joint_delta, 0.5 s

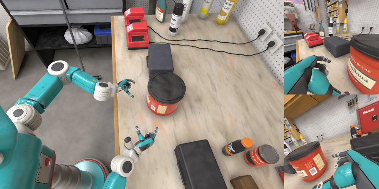R joints 85 20 -83 84 -152 26 -47, 467 93 129, 15 95 -29, 99 -16 0, 47, tips 10 -8 81, 10 69 82, 4 29 49, -7 26 44, -14 26 39. L joints 89 72 -83 112 31 -77 143, 433 298 104, 75 -15 -64, -19 -98 0, 47, tips 10 8 79, 10 -69 80, 4 -28 49, -6 -27 43, -14 -26 39. Torso joints 357. Camera 397 -106 714, 10 52 -85, 99 -12 4

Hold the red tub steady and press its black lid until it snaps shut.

done
